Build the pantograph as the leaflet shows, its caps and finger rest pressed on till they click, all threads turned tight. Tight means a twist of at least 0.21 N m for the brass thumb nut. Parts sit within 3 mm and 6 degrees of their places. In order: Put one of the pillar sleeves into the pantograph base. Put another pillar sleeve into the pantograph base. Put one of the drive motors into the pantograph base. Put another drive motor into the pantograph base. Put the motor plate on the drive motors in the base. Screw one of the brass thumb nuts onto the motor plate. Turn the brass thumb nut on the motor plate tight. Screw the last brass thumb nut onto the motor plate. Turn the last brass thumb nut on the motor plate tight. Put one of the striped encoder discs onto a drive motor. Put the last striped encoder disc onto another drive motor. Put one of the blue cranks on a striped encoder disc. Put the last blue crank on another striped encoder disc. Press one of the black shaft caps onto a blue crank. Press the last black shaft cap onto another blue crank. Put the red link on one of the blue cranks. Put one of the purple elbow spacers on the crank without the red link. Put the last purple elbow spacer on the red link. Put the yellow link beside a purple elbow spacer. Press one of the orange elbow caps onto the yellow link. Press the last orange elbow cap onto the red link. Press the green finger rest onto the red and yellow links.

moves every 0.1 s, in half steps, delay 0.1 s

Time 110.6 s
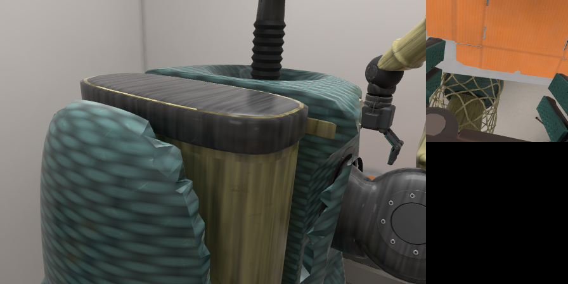C521 R609583455501600500578500437112e632451363

hold
R503492493
R507480486
R518458469
R527436455
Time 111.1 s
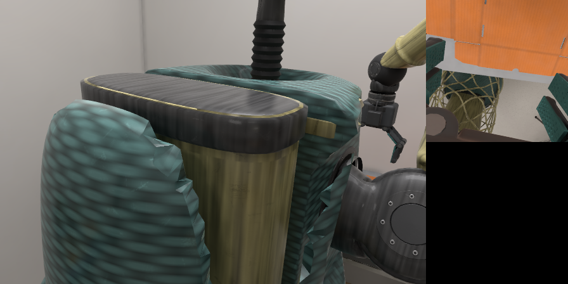C521 R610582453501600500578500437112e632451360

R532422443e515494394
R535418439e515500386
R536418441e518508389
R532420443498500500500e547536391
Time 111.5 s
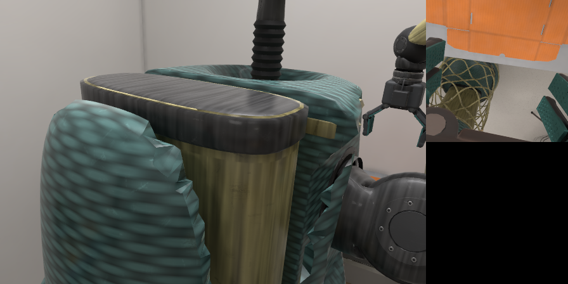C521 R618564440500600501578500437112e635449338

R528434453e564554412
R523456466e557550444
R511476483e537532473
R501490496
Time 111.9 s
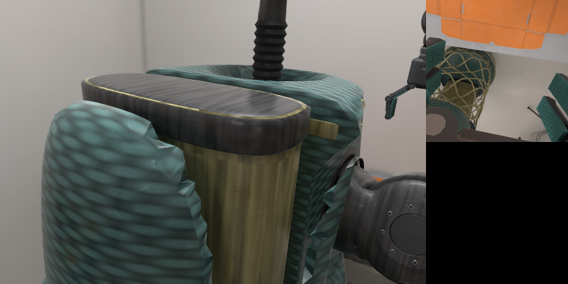C521 R624551431500600501578501437112e646458319

hold
hold
hold
B500500498
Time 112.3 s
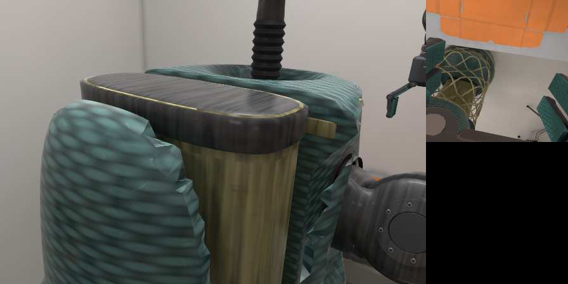C521 R624551431500600500578500437112e648460318

B500500493
R498500500 B499500485
B499500477
R500498498500502500500 B498500469
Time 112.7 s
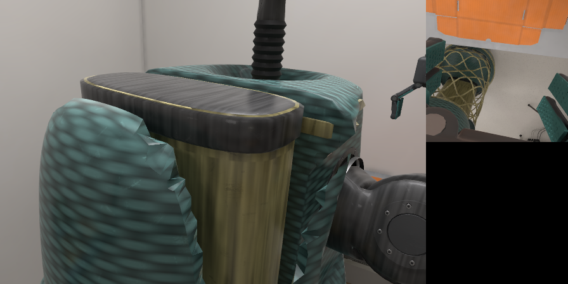C521 R626551427500600500576500435112e647460314

B498500462
R500500498 B498500456
R500500498 B497500449
B497500443
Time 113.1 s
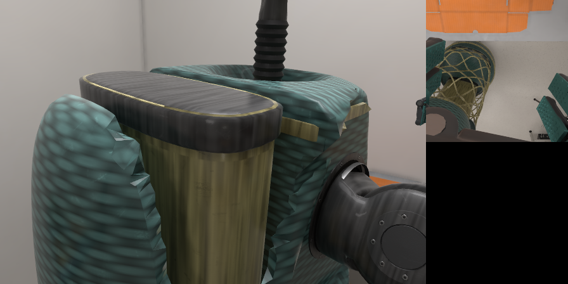C521 R632551414500600500568500427112e640460299

B497500438
B496500433
B496500429
B496500424
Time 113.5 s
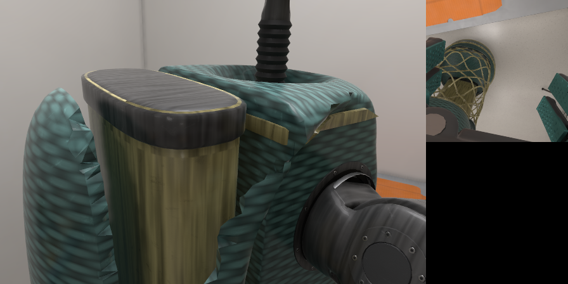C521 R640551386500600500551500414112e627460274

B496500421
R500500498 B496500420
B495500418
B495500416
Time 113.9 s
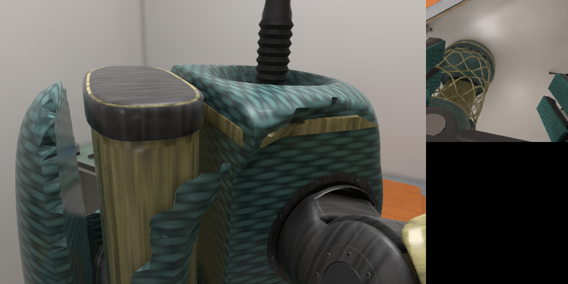C521 R643551352500600500529500404112e603460248

B495500417
B495500416
B496500418
B496500420
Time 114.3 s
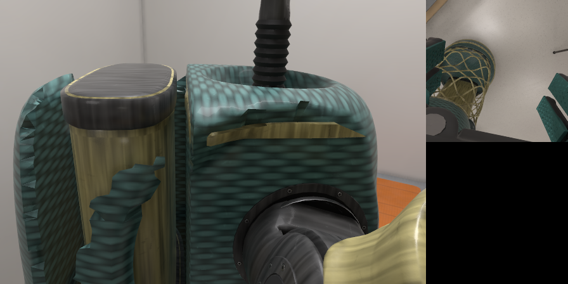C521 R636551318500600500504500400112e571460226

B496500423
B496500426
B496500430
B496500435
